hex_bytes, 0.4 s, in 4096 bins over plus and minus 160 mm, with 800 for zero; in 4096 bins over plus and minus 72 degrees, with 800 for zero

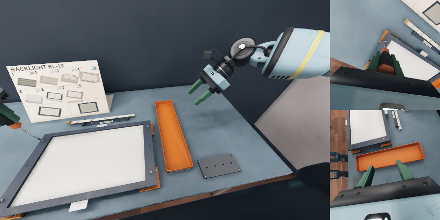R 119 279 362, -64 76 -11, -18 -1 98, 62. L -545 292 246, 0 100 1, 88 -1 47, 29. Base. Head -10 45. Camera 495, 0 70 71, 100 0 0

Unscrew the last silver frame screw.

8008008008008008006E981A7DE80D7FE807D73FFF800800800800800
